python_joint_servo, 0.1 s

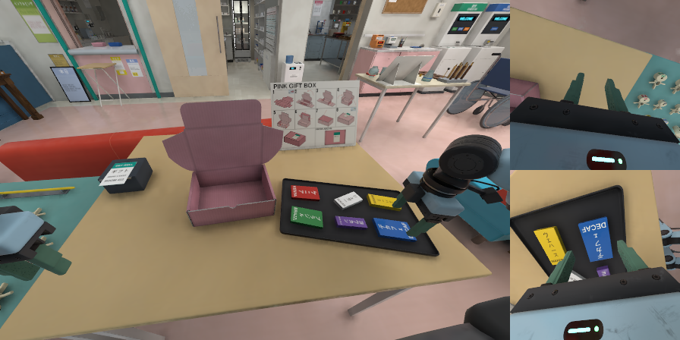R joints 135 86 -108 115 89 -86 -42, 411 -463 848, 1 0 -100, -94 33 -1, 78. L joints 142 73 -98 131 102 -94 58, 380 318 939, 0 -1 -100, 0 100 -1, 40. Torso joints 344. Base. Head -9 41. Camera 218 -14 1252, 74 -12 -66, -16 -99 0
right.servo_j([2.359, 1.506, -1.882, 2.007, 1.546, -1.493, -0.733])
right.gripper.move(0.078)
left.servo_j([2.483, 1.282, -1.719, 2.285, 1.788, -1.649, 1.005])
left.gripper.move(0.040)
torso.move(0.344)
base.move(0.000, 0.000, 0.000)
head.move(-0.165, 0.721)

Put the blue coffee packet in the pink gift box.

right.servo_j([2.332, 1.499, -1.892, 2.006, 1.530, -1.460, -0.724])
